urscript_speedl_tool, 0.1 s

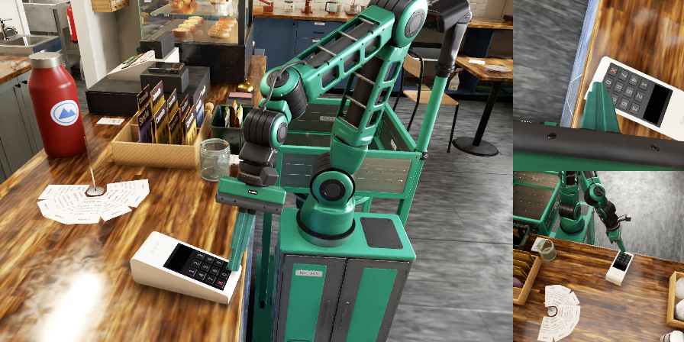R -24 543 566, -19 90 -40, -97 -22 -4, 0. Camera 587, 2 50 86, 100 -4 0

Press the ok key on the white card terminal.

speedl(in_tool([0.033, 0.010, -0.132, -0.06, 0.02, -0.01]), a=5)
rq_move(175)
